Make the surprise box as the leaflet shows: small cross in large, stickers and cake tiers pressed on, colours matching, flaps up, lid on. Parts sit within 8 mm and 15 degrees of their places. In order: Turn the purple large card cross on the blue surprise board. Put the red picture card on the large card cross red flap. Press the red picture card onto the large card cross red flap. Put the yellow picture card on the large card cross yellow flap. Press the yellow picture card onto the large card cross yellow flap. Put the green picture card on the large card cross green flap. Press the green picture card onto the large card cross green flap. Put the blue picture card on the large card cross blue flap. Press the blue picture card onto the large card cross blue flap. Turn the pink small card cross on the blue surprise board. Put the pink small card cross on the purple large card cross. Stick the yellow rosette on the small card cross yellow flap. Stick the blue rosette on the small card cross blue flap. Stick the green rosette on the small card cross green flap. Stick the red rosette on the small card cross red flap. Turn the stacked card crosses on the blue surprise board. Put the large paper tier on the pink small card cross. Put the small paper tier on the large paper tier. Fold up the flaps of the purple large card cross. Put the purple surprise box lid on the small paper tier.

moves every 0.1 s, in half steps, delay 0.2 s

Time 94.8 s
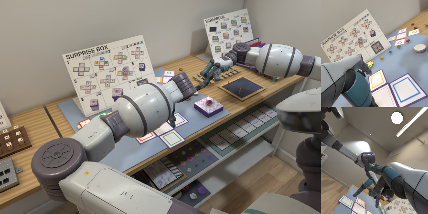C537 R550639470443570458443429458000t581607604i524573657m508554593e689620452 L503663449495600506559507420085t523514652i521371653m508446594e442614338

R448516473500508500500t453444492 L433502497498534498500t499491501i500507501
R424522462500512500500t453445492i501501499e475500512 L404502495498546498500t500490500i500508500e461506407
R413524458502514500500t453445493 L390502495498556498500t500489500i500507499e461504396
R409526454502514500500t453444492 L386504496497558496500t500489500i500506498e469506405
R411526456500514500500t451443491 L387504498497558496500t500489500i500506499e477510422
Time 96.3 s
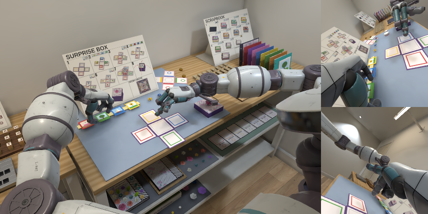C537 R501661447435571473434429474000t581607604i524573657m508554593e663628462 L435665447502600501442502418034t523479639i523404641m508446593e434622315

Rt453445492 L437524499496534503500
Rt453444492 L462540499497522505500
Rt453445492 L482536499
Rt453445493
Rt451443491 L498502500498500502500
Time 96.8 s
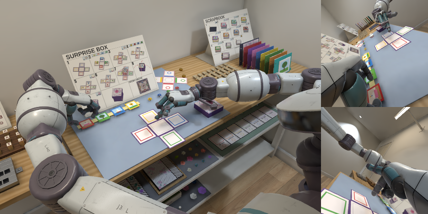C537 R501664447434570474434429474000t581607604i524573657m508554593e663632461 L418670446501600501420501441035t523480640i523403642m508446593e441623334

Rt451443491
Rt451443491i501501499
Rt453445492 L504508499
Rt453444492 L512524500500502500500
Rt453445492 L518536499e497514490
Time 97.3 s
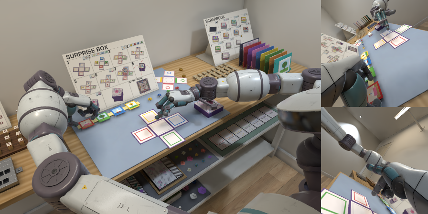C537 R501664447434570474434429474000t581607604i524573657m508554593e663632461 L417671446500600500419500441035t523480640i523403642m508446593e442624335

Rt453445493 L512536500500502500500
Rt453444492 L504526499
Rt451443491
Rt451443491
Rt451443491 L500502500
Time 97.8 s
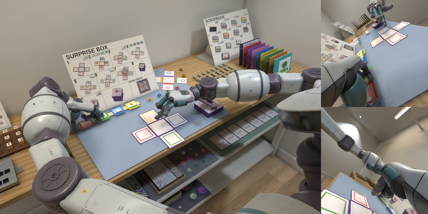C537 R501664447434570474434429474000t581607604i524573657m508554593e663632461 L420678446500600500419500442035t523480640i523403641m508446593e441627334

Rt452445492
Rt453445492i500501499
Rt452443491i499500499
Rt452443491
Rt454445492 L500504500
Rt453445492i500501499
Rt452443491
Rt452443491 Li500500501
Rt453445492
Rt453444492
Rt453445492 L500506500
Rt453445493 Lt501497495i501502496
Rt451443491 Lt501495494i501504494
Rt451443491 Li501504494
Rt451443491i501501499 Lt500500502i500500501
Rt453445492 L500498500t500499503i500502502m500500499
